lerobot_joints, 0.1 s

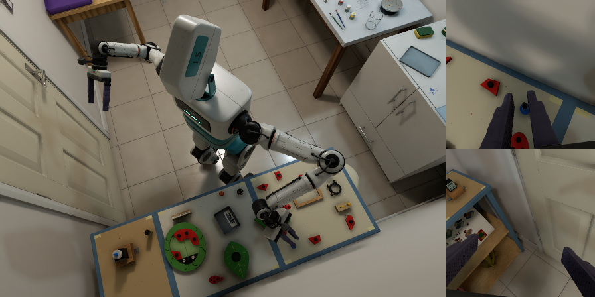R joints -28 53 68 125 -83 89 10, 368 -429 233, 68 34 -65, 12 -93 -36, 128. L joints 65 110 -80 130 51 -97 -57, 222 630 118, -11 67 -73, 99 16 0, 21. Torso joints 385. Base. Camera 458 495 1339, -26 -28 -92, -67 74 -3
{"right_j1.pos": -27.6, "right_j2.pos": 53.1, "right_j3.pos": 68.2, "right_j4.pos": 125.5, "right_j5.pos": -83.0, "right_j6.pos": 88.7, "right_j7.pos": 10.4, "right_grip.pos": 100, "left_j1.pos": 64.9, "left_j2.pos": 110.0, "left_j3.pos": -80.0, "left_j4.pos": 129.6, "left_j5.pos": 51.0, "left_j6.pos": -97.2, "left_j7.pos": -57.3, "left_grip.pos": 16, "t1.pos": 385.3, "forward.pos": 0.0, "left.pos": 0.0, "turn_left.pos": 0.0}

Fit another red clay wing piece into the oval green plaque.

{"right_j1.pos": -27.6, "right_j2.pos": 53.2, "right_j3.pos": 68.2, "right_j4.pos": 125.5, "right_j5.pos": -83.0, "right_j6.pos": 88.7, "right_j7.pos": 10.5, "right_grip.pos": 100, "left_j1.pos": 63.9, "left_j2.pos": 115.0, "left_j3.pos": -81.8, "left_j4.pos": 125.7, "left_j5.pos": 53.5, "left_j6.pos": -94.2, "left_j7.pos": -55.7, "left_grip.pos": 16, "t1.pos": 385.3, "forward.pos": -0.1, "left.pos": 0.0, "turn_left.pos": 0.0}
